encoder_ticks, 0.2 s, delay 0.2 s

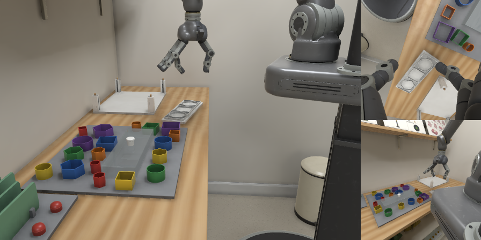R joints 41 17 36 123 -27 51 -50, 487 -61 255, 1 0 -100, 75 66 1, 75, tips 0 -58 176, 30 120 161, 0 40 178, -30 120 161. Torso joints 842. Camera -11 1010 472, 43 -83 -35, -89 -46 -1
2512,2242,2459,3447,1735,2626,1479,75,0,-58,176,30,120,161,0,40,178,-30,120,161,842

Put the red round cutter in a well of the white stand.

2334,2298,2404,3447,1715,2546,1855,50,0,-41,176,30,124,157,0,30,178,-30,124,157,842
